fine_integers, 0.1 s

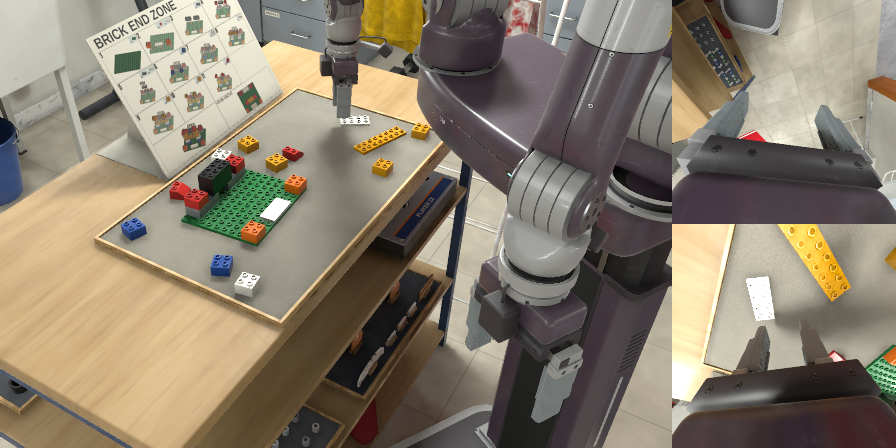R 29 -582 68, 1 1 -100, 35 94 1, 43. L 316 265 259, 0 0 -100, 0 100 0, 94. Base. Camera 713 592 832, -39 -68 -62, -87 49 1
2909,-58215,6787,5580,30799,155,4339,31600,26478,25943,0,-31409,15,9400,0,0,0

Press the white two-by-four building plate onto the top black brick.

-515,-59186,5343,6808,30657,61,4339,31618,26489,25926,-1,-31410,4,9400,-2,0,-1
